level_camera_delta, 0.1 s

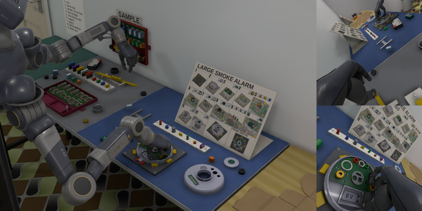R -4 1047 1293, 3 100 2, 85 -3 53, 11, tips 17 29 106, 21 66 106, 6 43 70, -10 40 61, -21 40 55. L -162 954 1878, 0 100 0, -70 0 72, 12, tips 15 -28 124, 15 -65 125, 7 -44 74, -10 -40 66, -21 -39 59. Base. Camera 1070, 0 53 85, 100 1 0

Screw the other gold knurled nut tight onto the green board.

R507502497500455499505t500501500i500514506m500500500r500500500l500500500 L501500500500500500499t500500500i499500500m500500499r500500500l500500500 B500500500
